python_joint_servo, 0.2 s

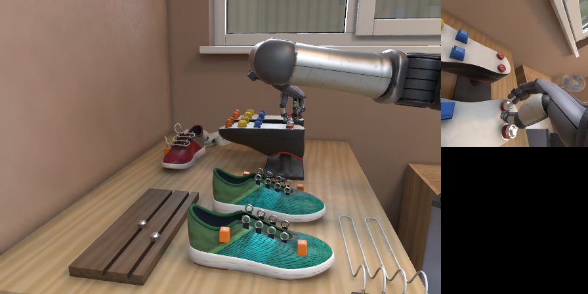R joints 99 34 -97 110 55 -64 51, -33 -533 172, 2 0 -100, -99 15 -2, 25, tips 12 20 104, 20 58 106, 5 58 105, -9 35 51. Torso joints 742. Base. Camera 855 112 382, -66 -70 -27, -73 68 0
arm.servo_j([1.731, 0.597, -1.688, 1.917, 0.963, -1.119, 0.891])
arm.gripper.move(0.025)
arm.move_thumb(0.012, 0.020, 0.104)
arm.move_index(0.020, 0.058, 0.106)
arm.move_middle(0.005, 0.058, 0.105)
arm.move_ring(-0.009, 0.035, 0.051)
torso.move(0.742)
base.move(0.000, 0.000, 0.000)

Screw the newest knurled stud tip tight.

arm.servo_j([1.982, 0.488, -1.709, 2.139, 1.183, -0.690, 0.183])
arm.move_thumb(0.012, 0.021, 0.105)
arm.move_index(0.020, 0.058, 0.105)
arm.move_middle(0.006, 0.059, 0.105)
arm.move_ring(-0.008, 0.034, 0.054)
